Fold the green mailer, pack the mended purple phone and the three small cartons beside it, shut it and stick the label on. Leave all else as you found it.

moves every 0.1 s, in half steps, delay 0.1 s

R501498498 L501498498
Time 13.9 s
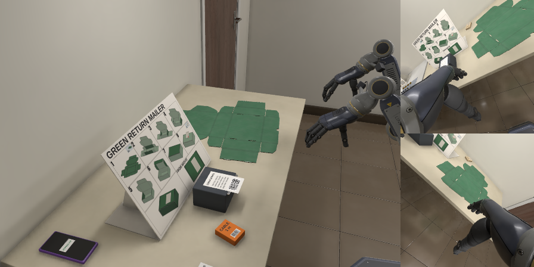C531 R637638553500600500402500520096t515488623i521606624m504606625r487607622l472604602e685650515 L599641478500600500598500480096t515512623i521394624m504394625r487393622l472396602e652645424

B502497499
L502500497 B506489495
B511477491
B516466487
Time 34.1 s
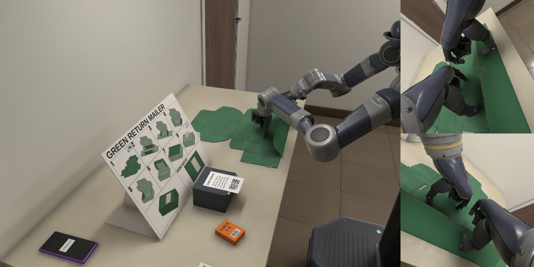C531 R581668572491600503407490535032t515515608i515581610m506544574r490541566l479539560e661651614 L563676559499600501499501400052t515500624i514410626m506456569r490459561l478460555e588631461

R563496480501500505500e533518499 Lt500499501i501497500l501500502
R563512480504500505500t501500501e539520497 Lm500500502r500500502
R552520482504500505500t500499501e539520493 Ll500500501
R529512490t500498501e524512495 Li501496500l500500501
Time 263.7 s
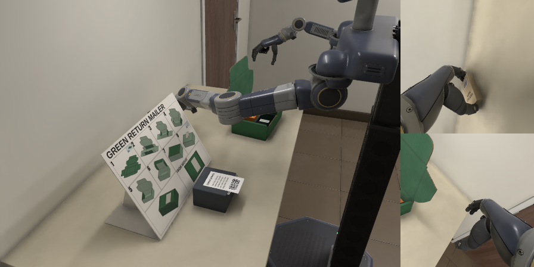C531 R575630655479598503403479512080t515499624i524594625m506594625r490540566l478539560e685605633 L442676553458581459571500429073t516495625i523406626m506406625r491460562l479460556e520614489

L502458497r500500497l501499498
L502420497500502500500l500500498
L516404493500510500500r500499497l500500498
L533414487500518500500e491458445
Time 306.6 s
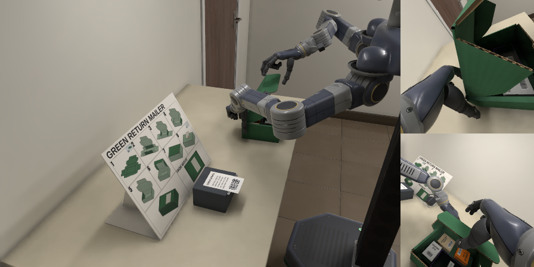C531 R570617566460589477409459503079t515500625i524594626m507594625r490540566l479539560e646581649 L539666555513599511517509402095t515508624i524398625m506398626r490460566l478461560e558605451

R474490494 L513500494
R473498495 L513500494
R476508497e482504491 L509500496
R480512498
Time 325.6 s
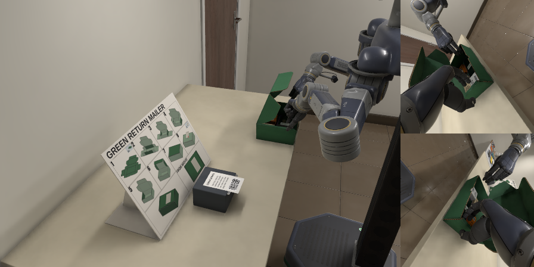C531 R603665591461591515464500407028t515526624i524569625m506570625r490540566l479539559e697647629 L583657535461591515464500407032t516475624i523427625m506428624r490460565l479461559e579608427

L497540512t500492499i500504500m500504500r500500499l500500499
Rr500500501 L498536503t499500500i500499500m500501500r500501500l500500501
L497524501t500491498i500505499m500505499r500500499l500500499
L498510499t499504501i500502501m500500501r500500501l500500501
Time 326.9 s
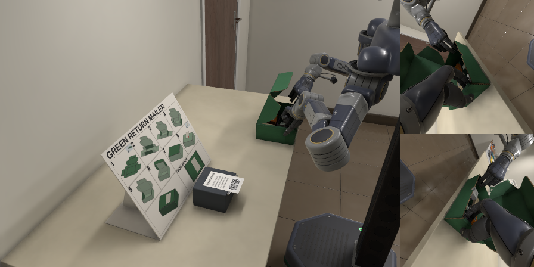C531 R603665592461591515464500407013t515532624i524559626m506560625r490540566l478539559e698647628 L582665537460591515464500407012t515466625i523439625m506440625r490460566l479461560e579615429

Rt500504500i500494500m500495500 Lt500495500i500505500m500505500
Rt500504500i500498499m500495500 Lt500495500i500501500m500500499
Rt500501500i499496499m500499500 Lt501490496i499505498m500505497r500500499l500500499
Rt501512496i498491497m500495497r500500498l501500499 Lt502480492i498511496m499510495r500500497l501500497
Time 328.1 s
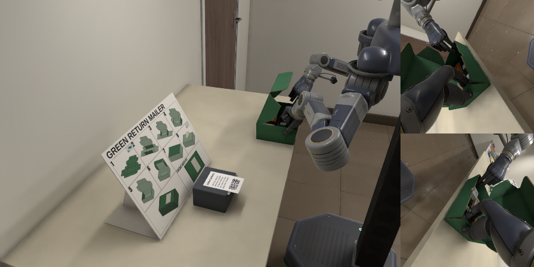C531 R602665592461591515464500407004t515536624i524554626m505555625r490540560l479539554e696647629 L581665537461591516463500407004t516461624i524443625m507443625r491460559l479460554e577614430

R465498516500506500500 L454500519500506500500
R457498518500506500500 L445500523500506500500r499499498l500499499
R453498521500508500500r499501499l500501499 L440500527500506500500
R453498521502508501500 L438498526500508500500
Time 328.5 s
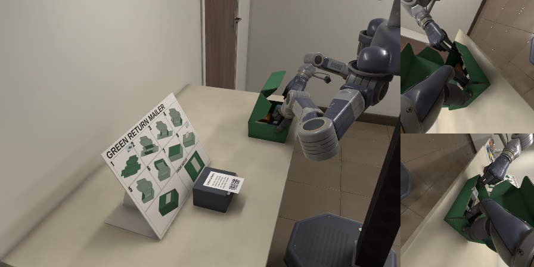C531 R594665596462591517460500408004t515536624i524554626m505555625r491541558l479540552e688647633 L570666542462591517460500408004t516462624i524443625m507443625r490458557l478459552e570607435

R453498521502506501500 L440498527502508501500r500498499l500499499
R459498518502506501500r500501499l500501499 L448498525501506503500
R470498512 L459498518
R482498508499504502500 L478498510500502500500
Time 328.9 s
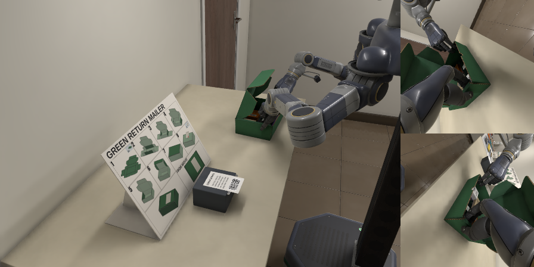C531 R585665600463591519456500410004t515536624i524554626m505555625r490542557l478541551e681645635 L559665548462591519455500410004t516462624i524443625m507443625r490457556l478458551e565604440

L493498503
hold
L503498499
hold
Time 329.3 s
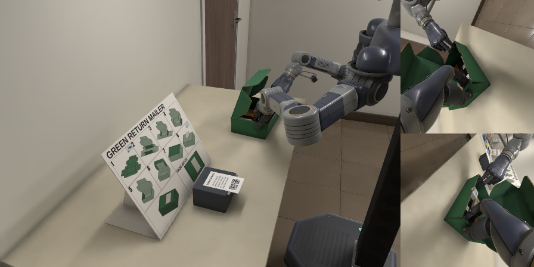C531 R582665601463591519454500411004t515536624i524554626m505555625r490542556l478541551e679645636 L555665549462591519455500411004t516462624i524443625m507443625r490457556l478458551e564604441

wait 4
R503496499t501515495i498491497m501494497 Lt504469484i497517492m498515492
Rt500501500i500499500m500499500 L503500499t504468483m498516492
R503494499t500498500i500501500m500501500
R505488499t500498500i499503500m499503500
R513456494t500497499i500505500m499504499e492476521 L503502499t504467483
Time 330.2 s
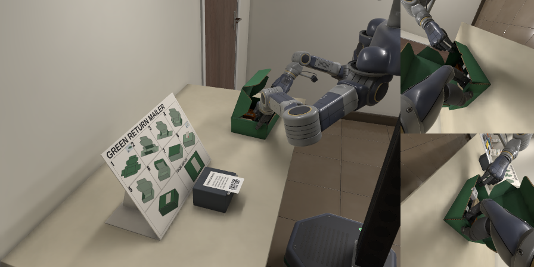C531 R582665601462591519454500411008t515533625i525556627m505556625r490542556l478541551e679645636 L555665549462591519455500411003t516462624i526443625m507443625r490457556l478458551e564604441

R524422487t500501499i500499499m500500499
R539412474t500493500i500510499m500507500r500499502l500499501
R545420467t500496500i499506499m501505500r500499504l500499503
R534436462492510502500t500493501i499510500m501509501l501497504
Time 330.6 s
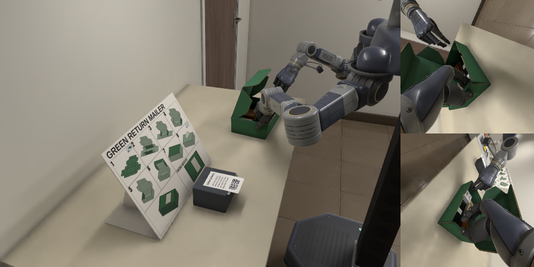C531 R587651598462591519454500411013t515531624i524559626m504559625r490542557l478541551e677639641 L555666549462591519455500411003t516462624i525444625m507443625r490457556l478458551e564604441

R519452460484520504500t500498501i500504500m501504501r500499506l501499505
R505468468478524506500t500499500m501503500
R494480475477524507500t500501500i500499500m501500500r500500504l500500502
R487486478477526507500r500500502l500500502e500522484
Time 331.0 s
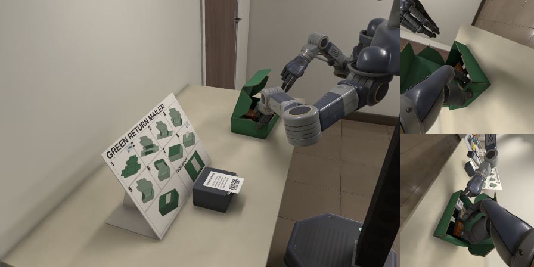C531 R591639589461591513442487420026t515526625i524568626m506567625r490540564l479539557e676640640 L555666549462591519455500411003t516462624i525444625m507443625r490457556l478458551e564604441

R486490480477526507500t500502500r500500502l500500503e500524481
R486492480477526507500t500501500i500499500m500499500l500500502
R486492480477526507500t500501500i500498500
R485492482478526506500t500505499i500496499m500498499
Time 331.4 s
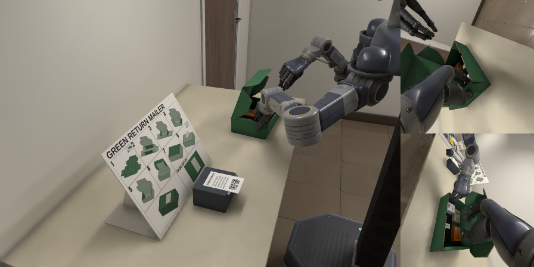C531 R588637585458591505429471436024t515528625i524566626m506566625r490540566l478539559e675646635 L555666549462591519455500411003t516462624i526444625m507443625r490457556l478458551e564604441

R485492482478526506500t500501500i500498500m500499500
R486492480479526508500t500505499i500497499m500498499r500500499
R486492480479526508500t500501500i500499500m500498500r499500500
R486492480477526507500t501506498i500496499m500497499r500500499
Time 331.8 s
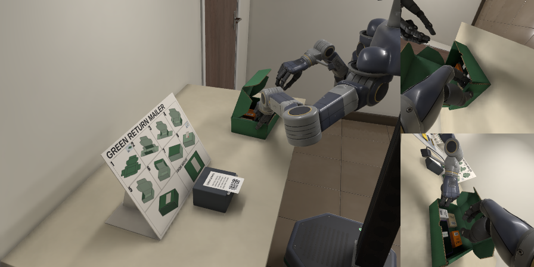C531 R584636580454589499420458458017t515531624i524563625m506565625r490540566l478539559e673654628 L555666549462591519455500411003t516462624i526444625m507443625r490457556l478458551e564604441

R486492480477526507500t500500501i500499501m500498501r500500501
R486492480478526506500t500504499i500498500m500499500r501500500
R481492484480524507500t501512496i499494498m500495498r500501498l501501498 Lt505467483i495518492
R466494503488514505500t500498500i500501499m500499500r500500501l501500500
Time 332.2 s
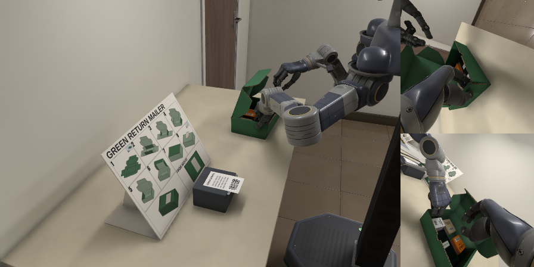C531 R580634576449586493416449482012t515535624i524560625m506562625r490540566l478539559e669661617 L555665549462591519455500411003t516462624i526444625m507443625r490457556l478458551e564604441

R451498520i500503501r500500501e471482525
R443494529e466472538 L504502498
R442490531e465472535
R443492529e466472529
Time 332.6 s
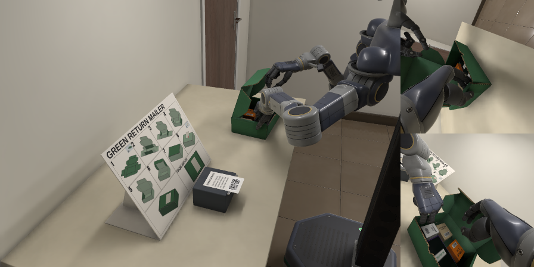C531 R569633581448585492416447487014t515532624i524562626m506561625r490540566l479539559e662656624 L555665549462590519455500411003t518462624i529445625m507444625r490457556l478458551e564604441

R444494527m500501501e470474524
R444496527e472476520 Li491518491m498514493
R443498529e472478516
R443502529e474480512
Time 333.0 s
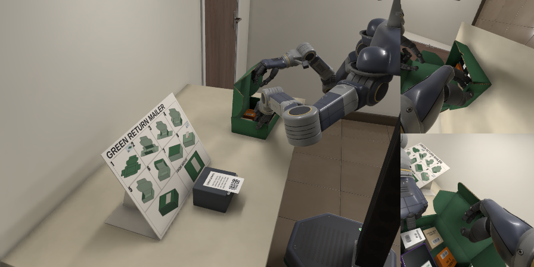C531 R556632587448585492416448487015t515532624i523562626m506562626r490540566l479539559e655650629 L555665549462590520455500411003t518463624i530445625m507444625r490457556l478458551e564604441

R443506529e475482511
R444510527m500500499e476482509
R444512527e475482506 Li490519491
R445516526e476486505
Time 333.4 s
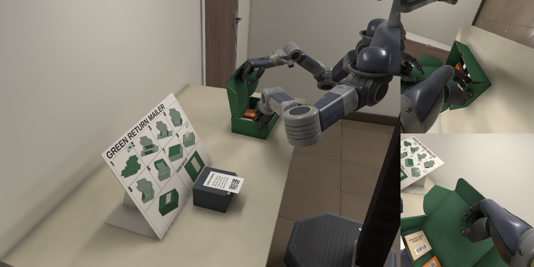C531 R544634593448585492416447487015t515532624i523562626m506562626r490540566l479539559e651647631 L555665549462590520455500411003t518463624i529445625m506444625r490457556l478458551e564604441

R447520527e477488503
R447524527m500501501e478488501
R456522523e482488499
R499500502e501500498
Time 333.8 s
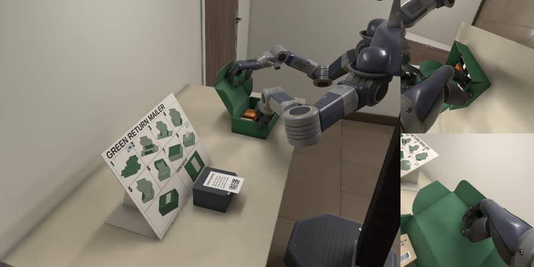C531 R530639599448585492416447487014t515532624i523562626m506560624r490540566l479539559e645643631 L556665549462590519455500411003t517463624i528445625m506444625r490457556l478458551e564604441

R546478478m500503502e519512500 Lt504466482i491520490
R571472468e527520498
R574474465e528520496
R573480464m500501500e527518493
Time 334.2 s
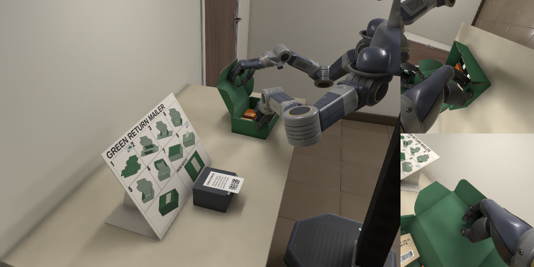C531 R538635596447585492416447487016t515532624i523562626m506562626r490540566l479539559e648645631 L556665549462591519455500411003t516462624i525444625m506444625r490457556l478458551e564604441

R574486462e529520490 Li495520491
R576490462m500500499e532524486
R577494464m500499499e531524483
R575498463e533526480 Li500517493
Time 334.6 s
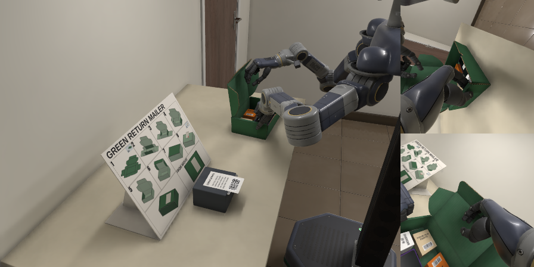C531 R556632587447585492416447488016t515532624i523562626m506563626r490540566l479539559e657652627 L556666549462591519454500411003t515462624i519444625m506444625r490457556l478458551e564604441

R570500465e529524478
R546500478e517514487
Re504504498 Li498518492
R503500499
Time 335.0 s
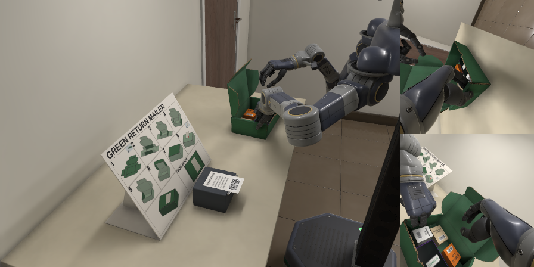C531 R567632581447585492416447488016t515532624i523562626m506562625r490540566l479539559e661656624 L556665549462591519454500411003t516462624i523444625m506444625r490457556l478458551e564604441

R501500498500500500500
Lt504467483i496519491
R503498499
R506496506t500495500i500505499m500505500 Lt503474488i499514494m500511495
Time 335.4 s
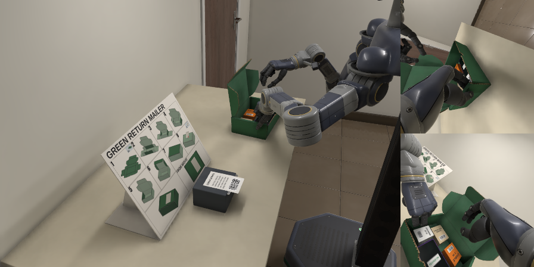C531 R567632581447585492416447488016t515532624i523562626m506562625r490540566l479539559e661656624 L556666549462591519454500411003t516462624i518444625m506444625r490457556l478458551e564604441

R523490535t500492500i500508499m500508500 L500498500t502491497i504507498m500504498
R540484566t500496500i500504500m500504500 L500496500t501501500i504499500m500499500
R544478582500498496500t500491500i500509500m500509500e558478532 L503496499t500503500i502497500m499498500
R537476583499494490500t500496500i500504500m500504500e543458549 L504488498t500503500i501496500m500496500
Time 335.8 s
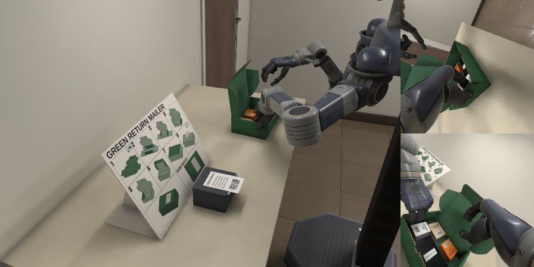C531 R573630591448585492416447488028t515526624i523568625m506568625r490540566l479539559e671654627 L556665549462591519454500411007t517464624i521442625m506442625r490457556l478458551e564604441

R517478577498490480500t500488500i500512500m500512500 L507454492t500506500i501494500m500494500r500501501l500501501
R496480570498486473500t500496500i500503500m500503500 L509422482t499513500i501487500m500487500r500501502l500500503
R482480557497484470500t500491500i500508500m500508500 L495418457i501489500r500502506l500501504e532458458
R477482547497484470500t500497500i500503500m500502500 L479430438i501493500m500493500r500501504l501502506e547474449
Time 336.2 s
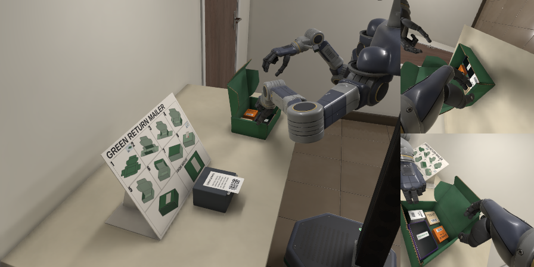C531 R575625608463592487410461481046t515516624i524577625m506578625r490540566l479539559e670639641 L556654546462591519455500411026t516473624i523432625m506432625r490458557l478458553e568597436

R475482541499484471500t500494500i500506500m500506500 L469438428r500502506e552492447
R474484543499484471500t500497500i500503500m500503500 L462442431500496496500t500503500i500498500m500498500r500501505l500501502e545498459
R472486544496484472500t500496500i500504500m500504500 L458448457498488487500i500498500l500500502
R466486542496484472500t500497500m500503500 L454454487498480480500t500504500i500497500m500497500r500500502
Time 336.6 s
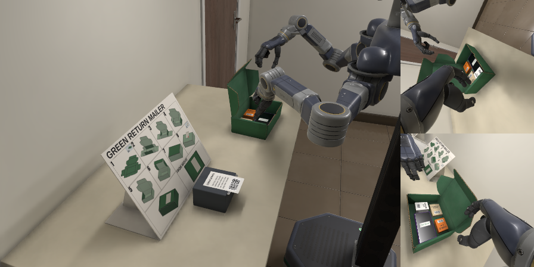C531 R570622617486597482407481470057t515511624i524583625m506583625r490540566l479539559e659624648 L549640531464591518457501410037t515479624i523427625m506427625r490460564l478460558e577595427

R452490537498484473500t500497500i500503500m500503500 L457466509497476477500i500497500m500497500e471470525
R437494528498486476500 L462474521496476475500t500504500i500497500m500496500e464468532
R424502503500492484500 L465476523496476475500i500497500l501501501e463468539
R420508485 L467476524498474476500t500504500i500497500m500497500
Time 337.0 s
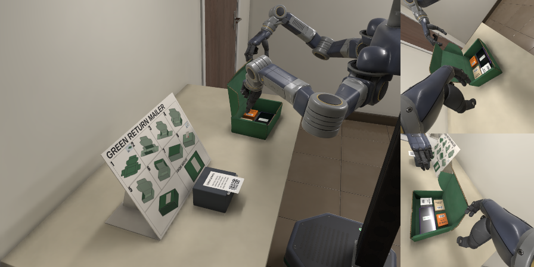C531 R559620624508597478409498459064t515508624i524586625m506586625r490540566l479539559e641610647 L540633534479597511474505404045t515483624i523423625m506423625r490460566l478460559e570588434

R451506485 L468476523497474477500i500497500m500497500
L468476523497476477500t500503500i500497500m500497500
L469476525497476477500t500503500i500497500m500497500
L468476527498474476500t500503500i500497500m500497500
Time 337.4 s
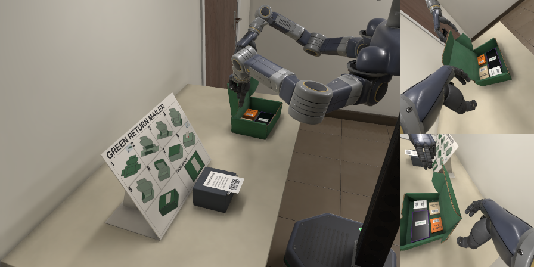C531 R550621622509597479409500459064t515508624i524586625m506586625r490540566l479539559e636608644 L533628539496600506494506400052t515486624i524420625m506420625r490460566l479461560e564584442

R502500501 L466478526498474476500t500504500i500496500m500497500e469506544
L465478528497476477500m500497500e467516548
L466480538497476477500t500504500i500497500m500496500e469500556
L467480552499478478500i500498500
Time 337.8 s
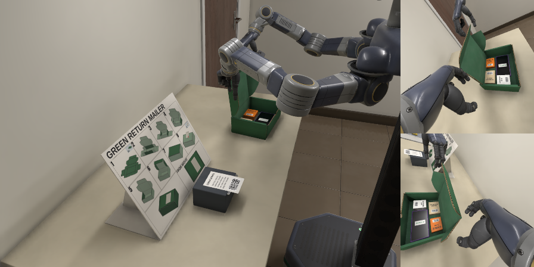C531 R550621622509597479409500459064t515507624i524586625m506586625r490540566l479539559e636609644 L525624545513599505514503401060t515490624i524416625m506416625r490460566l479461560e558584452

L477486575499484486500i500498500
L487494585499492495500
L496498558
hold
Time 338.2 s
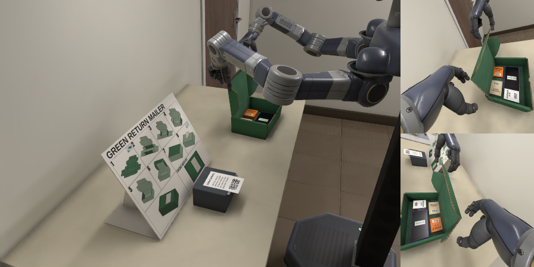C531 R550621622509597479409500459064t515507624i524586625m506586625r490540566l479539559e636609644 L521621561523597505523500403064t515493624i524414626m506413625r490460566l479461560e552584467

hold
hold
hold
hold
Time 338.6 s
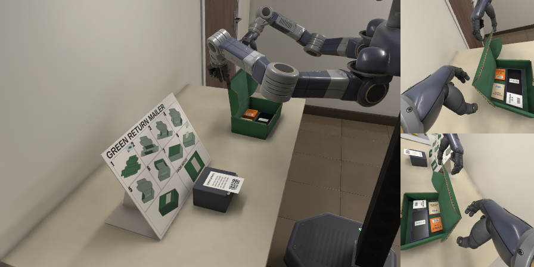C531 R550621622509597479409500459064t515507624i524586625m506586625r490540566l479539559e636609644 L521621562522597506524500403064t515493624i524414626m506413625r490460566l479461560e552584467

R498518492501498498500 L503528507497494493500e497504510
R494536483502496497500 L509558512494488490500
R492544479502498497500 L514568515495490492500
R495544481503498499500 L520560514
